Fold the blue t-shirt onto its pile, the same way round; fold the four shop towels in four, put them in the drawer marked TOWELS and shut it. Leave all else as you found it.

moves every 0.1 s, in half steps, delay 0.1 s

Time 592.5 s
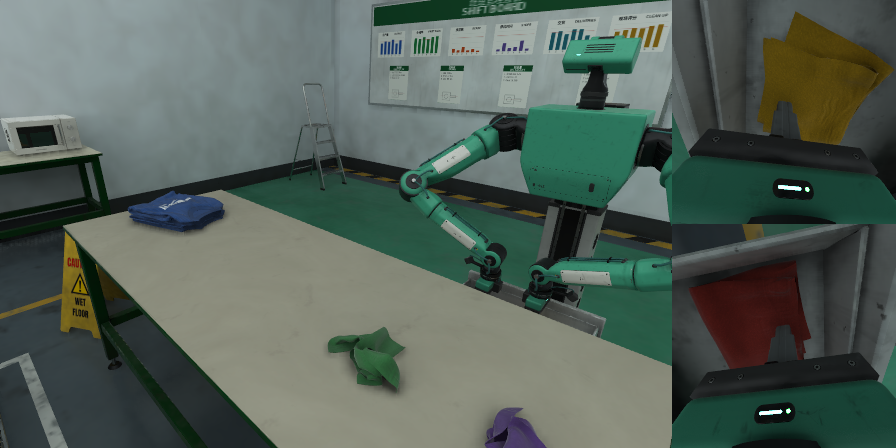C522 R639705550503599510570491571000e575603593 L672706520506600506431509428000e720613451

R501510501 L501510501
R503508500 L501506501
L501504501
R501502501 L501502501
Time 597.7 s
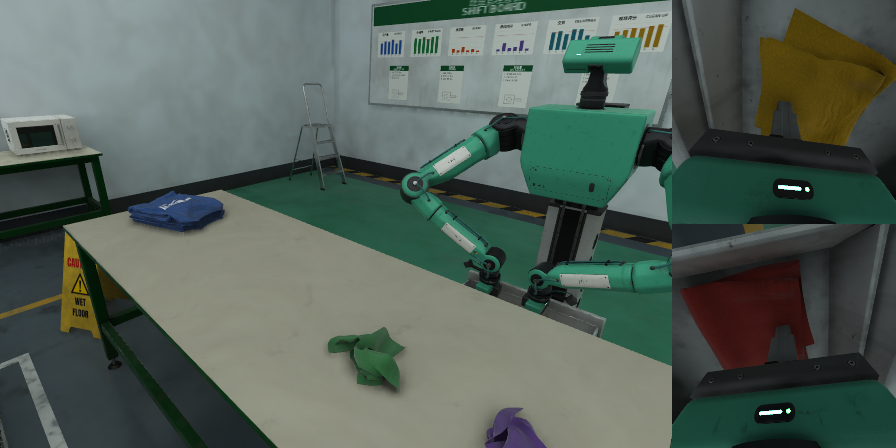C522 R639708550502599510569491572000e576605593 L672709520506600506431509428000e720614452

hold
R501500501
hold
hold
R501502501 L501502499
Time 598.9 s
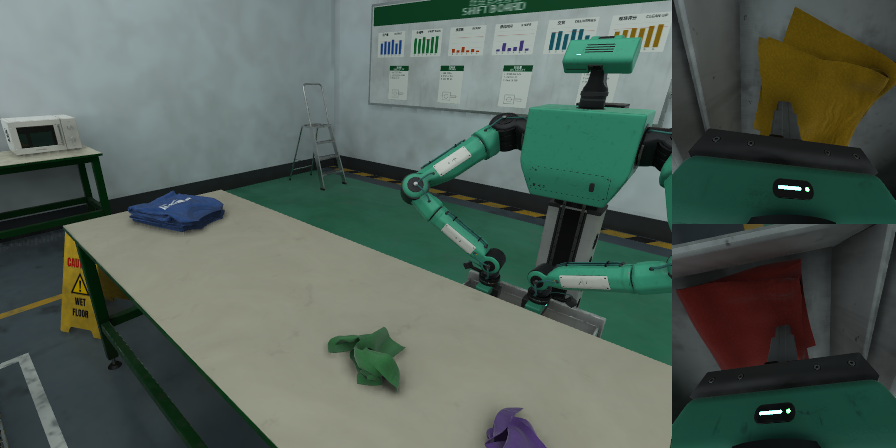C522 R639709550502599510569492572000e577605593 L672710520506600506431509428000e720614453

R492502491496500504500 L492502491494500506500
R486502486491500508500e500498494 L486502486491500508500
R481502480488500511500e500498494 L482502481490500510500
R478502477487500512500e500500497 L479502478488500511500
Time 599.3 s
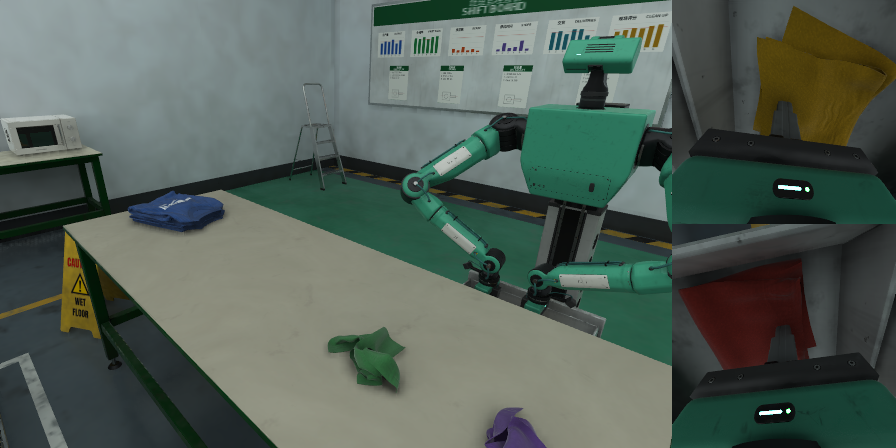C522 R637709547497600504569499572000e576605592 L669711517501600501430501428000e719614453

R478502477487500512500e501502499 L478500477487500512500
R476502478487500512500e501502499 L478500477487500512500
R476502478487500512500 L478502477487500512500
R476502478488500514500 L481502477487500512500e494496500
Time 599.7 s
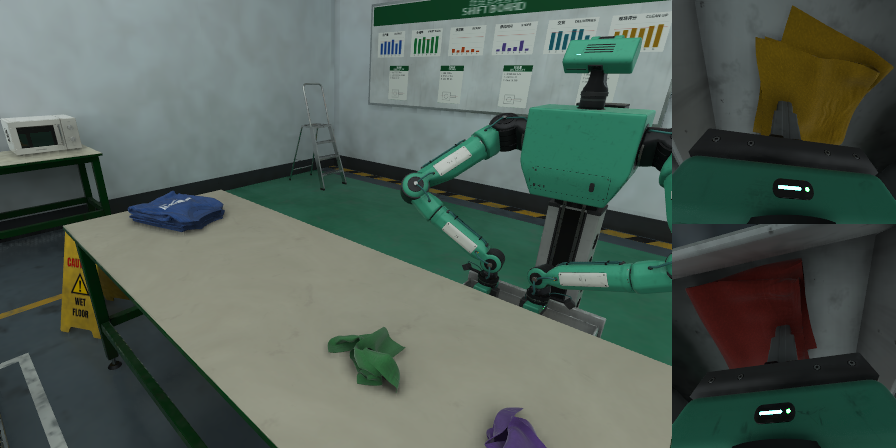C522 R632709542489599495569511572000e576605592 L665710513493599492431489429000e719614453

R479504481490500513500 L482502478488500511500
R483504485491500508500 L486502483491500508500
R487504490494502506500 L489502488494500506500
R492504494 L493502493496500504500
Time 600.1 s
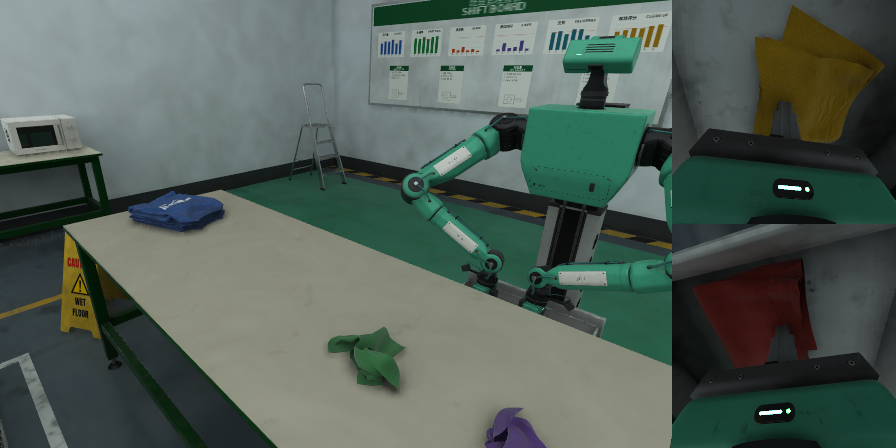C522 R629709539483598489568519570000e577605592 L661710509487598486432480430000e718613453

R496504498498500504500
L501504499
R500504500
R500504500500500500500
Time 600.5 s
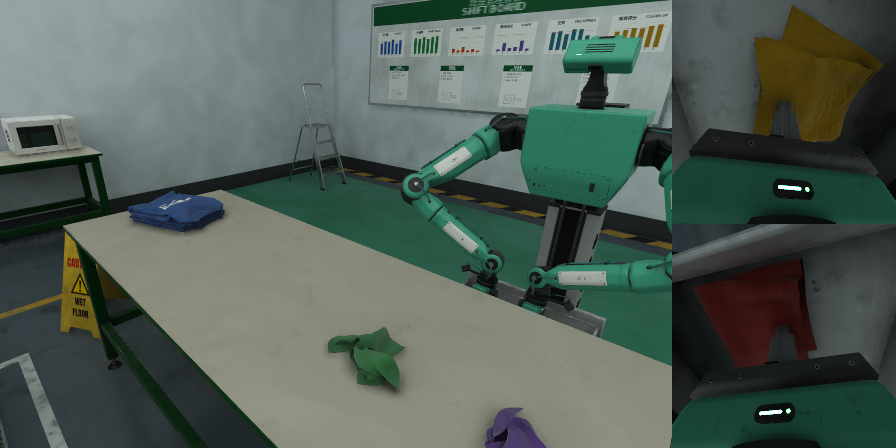C522 R629709538482598489568521570000e577605592 L661710509486598485432479430000e718613453

hold
R496504496497500503500 L497502494497500503500
R492504491494500506500 L493502490494500506500
R488504487490500510500 L488502484490500510500
R485504484487500512500 L482502481487498512500
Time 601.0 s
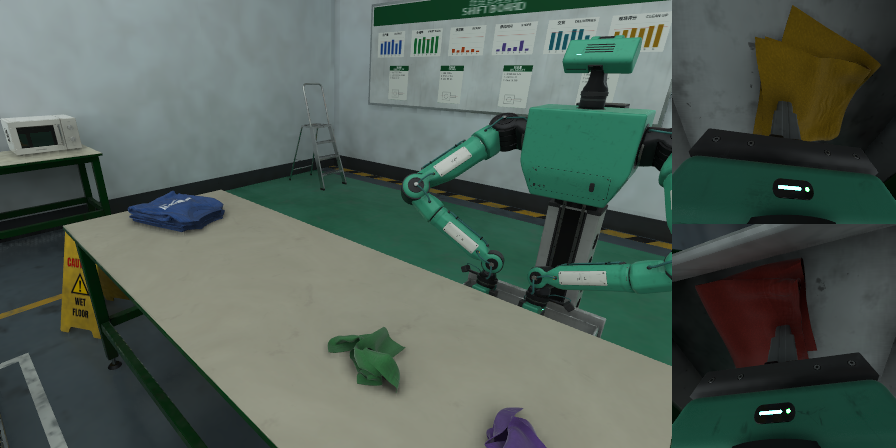C522 R627709536478596484567527569000e577606593 L659710506481596480433472431000e718614453

R482504481486500514500 L481502480486500514500
R481504480487500515500 L481502480486500514500
R481504480487500515500 L481502480486500514500
R481504483486500514500 L481502480487500512500
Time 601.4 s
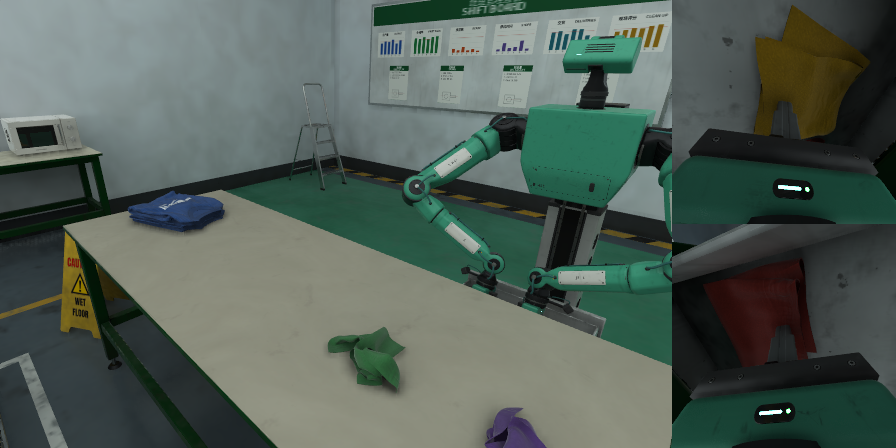C522 R624709532469592476564539566000e578608593 L655710503473592472436461434000e718615454

R481504483486502514500 L482502478486500514500
R481504483486500514500e507510493 L483502480486500514500e493504507
R482504481487500515500 L483504483486500514500
R481504483487500515500 L482504481486500514500
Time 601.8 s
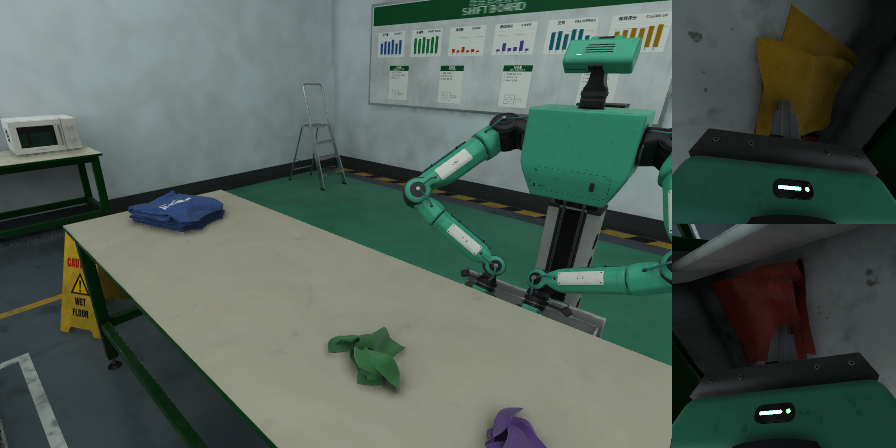C522 R620708528460585466560552561000e579610592 L651709499464586463440448439000e717616455

R482504484487500512500 L483502480487500512500
R481504483486500514500 L482504478487500512500
R479504481486500514500 L481504480486500514500
R479504481487500512500 L482504478486500514500
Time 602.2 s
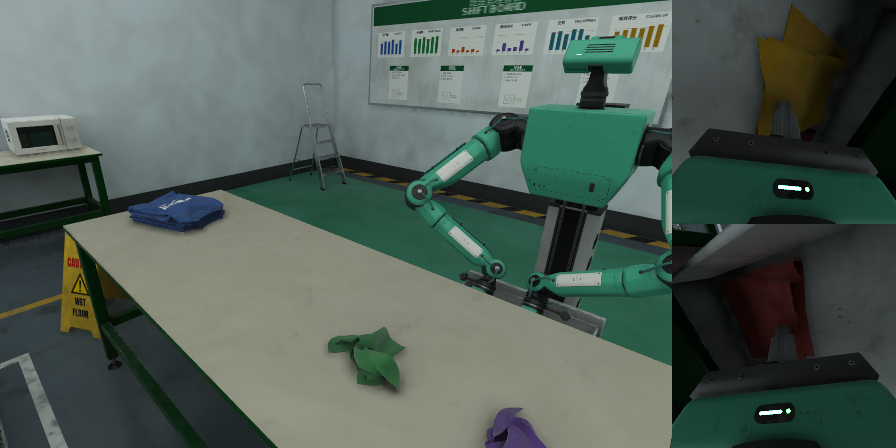C522 R615708524452576457553565555000e581612593 L647709494455576453447435445000e717618457

R479504481490500513500 L482504478487500512500
R482504481490500513500 L483504480488500511500
R486506486491500508500 L486504483491500508500
R487506490494500506500e506504492 L490504487494500506500
